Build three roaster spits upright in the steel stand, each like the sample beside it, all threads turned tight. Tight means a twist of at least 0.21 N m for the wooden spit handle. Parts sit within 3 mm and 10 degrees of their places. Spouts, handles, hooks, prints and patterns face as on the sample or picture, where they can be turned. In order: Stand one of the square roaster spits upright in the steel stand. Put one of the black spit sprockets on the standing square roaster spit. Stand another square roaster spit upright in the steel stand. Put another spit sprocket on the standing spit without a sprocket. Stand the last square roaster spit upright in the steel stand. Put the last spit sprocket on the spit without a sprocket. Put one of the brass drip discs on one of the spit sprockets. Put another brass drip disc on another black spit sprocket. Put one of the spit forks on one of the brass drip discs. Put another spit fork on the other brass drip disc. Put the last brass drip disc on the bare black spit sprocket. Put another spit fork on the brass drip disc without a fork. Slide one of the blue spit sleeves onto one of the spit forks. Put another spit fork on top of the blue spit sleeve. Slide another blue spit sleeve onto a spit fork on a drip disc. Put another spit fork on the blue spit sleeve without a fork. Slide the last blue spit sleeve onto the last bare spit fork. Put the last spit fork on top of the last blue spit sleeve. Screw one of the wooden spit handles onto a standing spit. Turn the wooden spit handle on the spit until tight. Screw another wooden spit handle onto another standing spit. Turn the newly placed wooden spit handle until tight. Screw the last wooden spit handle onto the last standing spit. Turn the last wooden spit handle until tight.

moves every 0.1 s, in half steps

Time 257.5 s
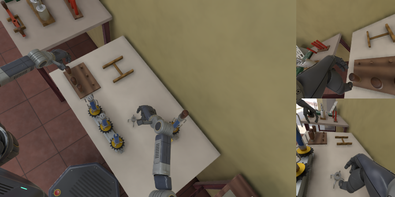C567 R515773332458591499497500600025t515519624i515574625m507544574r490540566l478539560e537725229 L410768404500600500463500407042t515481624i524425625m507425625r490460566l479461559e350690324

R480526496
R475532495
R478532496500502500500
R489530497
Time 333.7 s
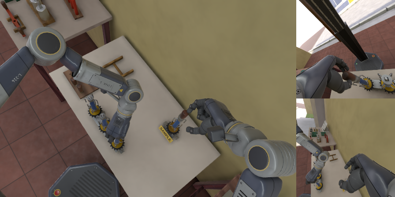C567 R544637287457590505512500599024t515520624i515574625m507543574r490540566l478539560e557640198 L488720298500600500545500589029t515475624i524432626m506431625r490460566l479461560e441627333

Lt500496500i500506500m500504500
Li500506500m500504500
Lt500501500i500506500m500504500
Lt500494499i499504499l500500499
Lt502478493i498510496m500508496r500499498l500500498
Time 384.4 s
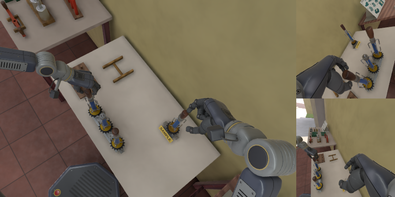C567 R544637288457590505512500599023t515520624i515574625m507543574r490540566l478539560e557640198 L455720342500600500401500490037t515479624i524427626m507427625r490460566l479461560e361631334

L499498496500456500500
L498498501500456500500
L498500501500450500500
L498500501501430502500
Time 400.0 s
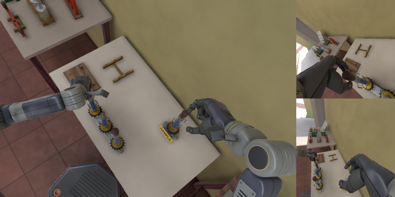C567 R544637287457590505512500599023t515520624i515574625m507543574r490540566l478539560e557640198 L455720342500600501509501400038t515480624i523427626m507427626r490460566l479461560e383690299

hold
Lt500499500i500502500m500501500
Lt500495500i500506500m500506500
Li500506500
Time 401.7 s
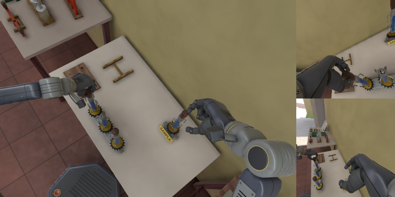C567 R543637287457590505512500599024t515520624i515574625m507543574r490540566l478539560e557640198 L455720342500600500431500427020t516471624i526437625m505435625r490460559l479460553e359672309

L499500498498582501500
L499498498497574499500
L499498498499568498500i495520492r499499498l500499499
L498498501500562500500
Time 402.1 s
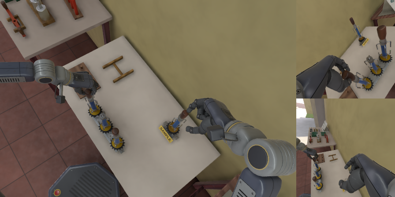C567 R544637288457590505512500599023t515520624i515574625m507543574r490540566l478539560e557640198 L455720342500600500403500477020t516471624i526437625m505435625r490459557l478459552e355648325

L499498503500560500500
L500498500500564500500
L499498498500572500500e530548501
L499498498499580498500
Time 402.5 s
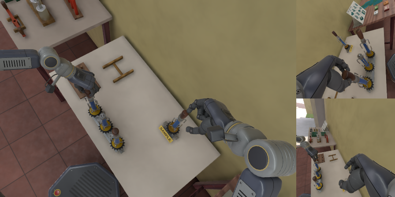C567 R544637287457590505512500599024t515520624i515574625m507543574r490540566l478539560e557640198 L455720342500600500403500525020t516471624i526437625m505435625r490458556l478458551e360647329

L499498498499590498500
L501498497500598500500e585498545
L501498497500602500500
L499498498502602499500e604482543
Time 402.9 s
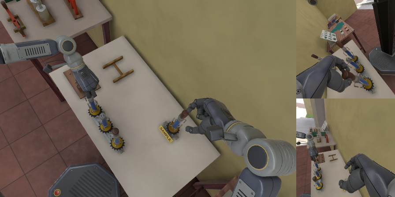C567 R543637288458590505512500599023t515520624i515574625m507543574r490540566l478539560e557640198 L455720342500600499444501583020t517471624i526437625m505436625r490458556l478458551e376649336

L499498498502602499500
L499498496501602502500e604480524
L499498496501592502500e594470519
L497498499500580500500t497463483i495522492m500517492r500499500
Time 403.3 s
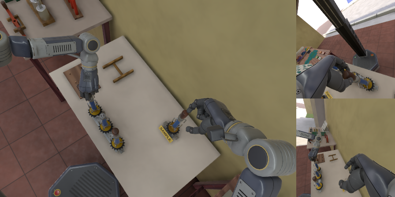C567 R544637288457590505512500599023t515520624i515574625m507543574r490540566l478539560e557640198 L456721342500600499515501599019t523471624i525436625m505438625r490458556l478458551e397644342

L496498499500566500500e560482504
L496498499502554499500t493463483
L496498499502544499500
L496498499500536500500t490464483i497524490
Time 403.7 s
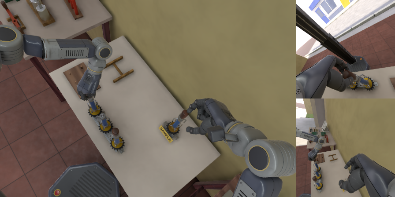C567 R544637287457590505512500599023t515520624i515574625m507543574r490540566l478539560e557640198 L456720342500600499554500584018t524470624i523435626m504439625r490457556l478458551e406641343

L496498499501522502500
hold
Lt488464483i495521491
L497498499502502499500
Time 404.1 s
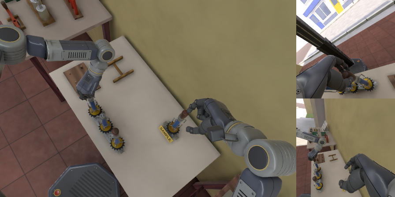C567 R544637287457590505512500599023t515520624i515574625m507543574r490540566l478539560e557640198 L455720342499600499561501579018t523470624i524437625m503438625r490457556l478458551e408641343

Lt487464483m502517492
hold
L501498497500506500500t487464483i498521492m502518491
L501498497500512500500
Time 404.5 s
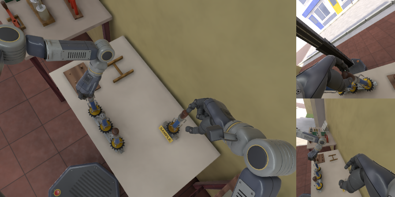C567 R543637288457590505512500599023t515520624i515574625m507543574r490540566l478539560e557640198 L455720343499600499563501577017t520470624i524440625m505435626r490457556l478458551e408641343

L503498495500516500500t488464483i498518493m500519491
L505498494500516500500i497512495m499523489
L507498489499510498500t507474487m498520491e515494500
Lt508479489i499506498
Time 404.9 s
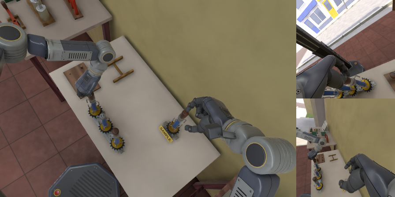C567 R543637288458590505512500599023t515520624i515574625m507543574r490540566l478539560e557640198 L454721344498600500570501572000t511449617i521453620m505442624r490457556l478458551e410640343

Lt508484492i499506498
Lm500516492
L513498488t507484491
L513486488t506491495i499501499m502512494r500500501l500501501
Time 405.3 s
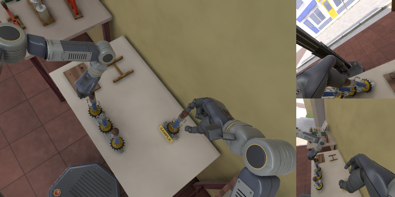C567 R543637288458590505512500599023t515520624i515574625m507543574r490540566l478539560e557640198 L453720343498600500570501571000t513448617i522453621m502446623r490457556l478458551e410639343

L515470487t504510503i502488503m503498499r500501502
L508462493t502529507i503476504m503484502r500501505l501503505
L503462497t502533507i502479504m501481502r500502508l501502506
L497474499499500498500t501527505i500483502m502484502
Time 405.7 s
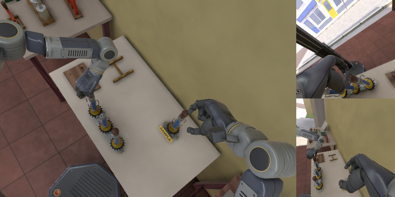C567 R544637287457590505512500599024t515520624i515574625m507543574r490540566l478539560e557640198 L456713342500600500570500571031t515475624i524431625m505429625r490460563l479461557e409636343

Lt500511501r500501504l500500503
Lr500500502
L496500499l500500501
hold
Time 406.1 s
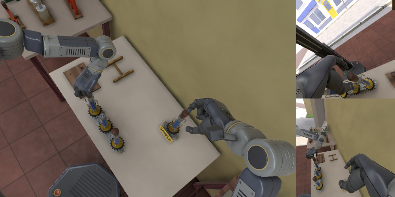C567 R543637288457590505512500599023t515520624i515574625m507543574r490540566l478539560e557640198 L455712342500600500570500571042t515482624i524425626m507425625r490460566l478461559e408636344

hold
hold
hold
hold
L497500499
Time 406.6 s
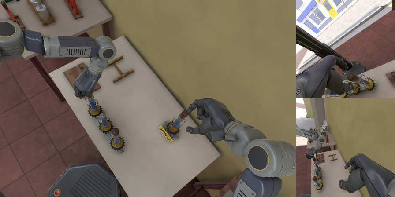C567 R544637287457590505512500599023t515520624i515574625m507543574r490540566l478539560e557640198 L456712342500600500570500571042t515482624i523425626m507425625r490460566l478461559e408636344

L497508499
L497518499e512506498
L497524499e510508497
L497526499e511514496
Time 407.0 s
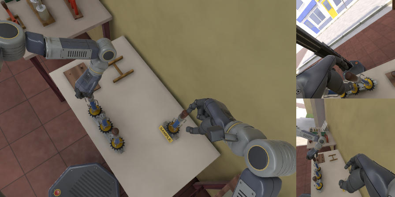C567 R544637287457590505512500599024t515520624i515574625m507543574r490540566l478539560e557640198 L456717342500600500570500571042t515482624i523425626m507424625r490460566l478461559e409637343

L497524499e511512496
L497520499
L497510499
hold
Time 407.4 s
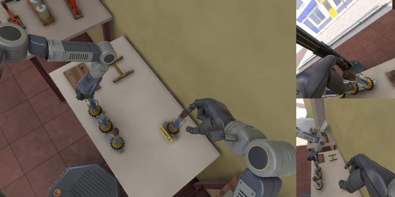C567 R544637287457590505512500599024t515520624i515574625m507543574r490540566l478539560e557640198 L456720342500600500570500571042t515482624i523425626m507424625r490460566l478461559e410639343

L497500499
hold
Lt500499500i500501500m500501500
L499498498t500494499i500503499m500503499r500500499
L499498498500494500500t500498500i500502500m500502500r500500501
L499498498500474500500t500495499i500503499m500503499r500500499
L497500499500454500500t500502500i500499500m499500500r500500501
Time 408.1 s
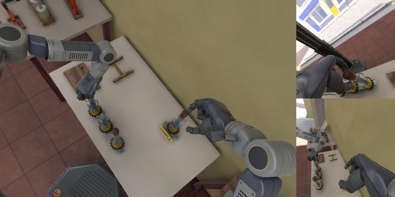C567 R544637287457590505512500599024t515520624i515574625m507543574r490540566l478539560e557640198 L456720342500600500564500577036t515478624i523428625m507427625r490460566l478461559e409640343

L497500499500436500500t500501500i500499500e462514499
L496500499502424499500t500502501m500499501
L495498497502420499500e436516497
L497498497499422498500r500500499
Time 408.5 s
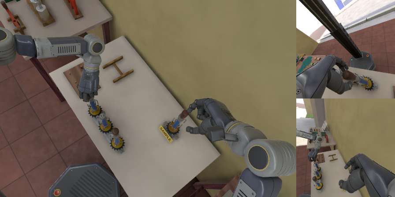C567 R544637287457590505512500599023t515520624i515574625m507543574r490540566l478539560e557640198 L456720342500600500514500599038t515480624i523427625m506427626r490460567l478461559e397643342

L497498499499436498500e445512492
L497498499500452500500
L499498498500474500500
hold
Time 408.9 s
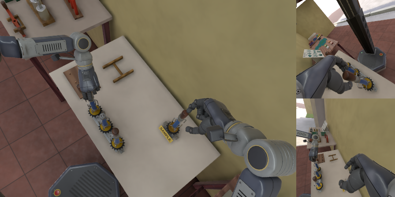C567 R543637287457590505512500599024t515520624i515574625m507543574r490540566l478539560e557640198 L456720342500600500477500597038t515480625i523427625m506427626r490460566l478461559e387645341

hold
hold
L494500500
L492500502
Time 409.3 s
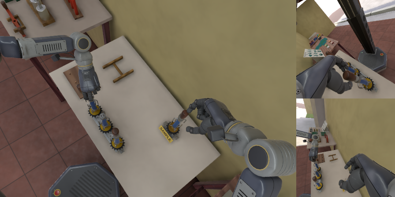C567 R544637288457590505512500599023t515520624i515574625m507543574r490540566l478539560e557640198 L456720342500600500477500597038t515480625i523427625m506427626r490460566l478461559e387645340

hold
hold
hold
Lt500495500i500503501m500505500
Lt500494500i500504501m500506500
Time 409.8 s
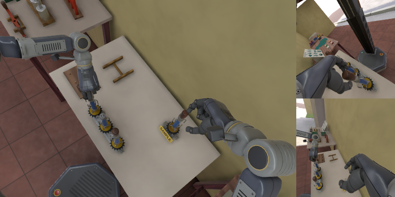C567 R544637287457590505512500599023t515520624i515574625m507543574r490540566l478539560e557640198 L455720342500600500477500597036t515478625i523427625m506428626r490460566l478461559e387645340

Lt500494500i500505500m500506500
Lt500495500i500507500m500506500
Lt500495500i500507500m500506500
Lt500500499i500507499m500501499
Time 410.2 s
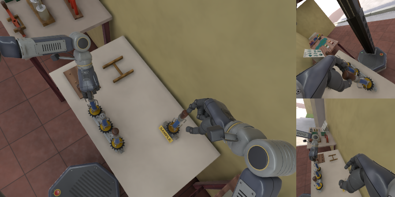C567 R544637287457590505512500599023t515520624i515574625m507543574r490540566l478539560e557640198 L455720342500600500477500597025t515474625i524433626m506434626r490460566l478461559e387645340

Lt501485496i499507498m500507497r500500499
Lt503469489i498512495m499513494r500500497l501499498
Lt503467488i498513495m499514494
Lt503472489m499513494r500500497l501499497
Lt503473490r500500497
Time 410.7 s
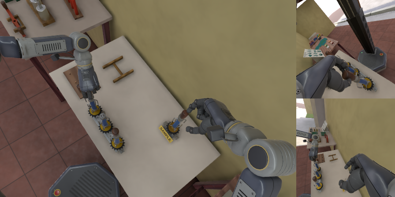C567 R544637288457590505512500599023t515520624i515574625m507543574r490540566l478539560e557640198 L455720342500600500477500597021t515471624i524435625m506435625r490460563l479460557e387646340

Lm500514494r500500497l500500498
Lr500500497l500500498
hold
Lr500499497l500499498
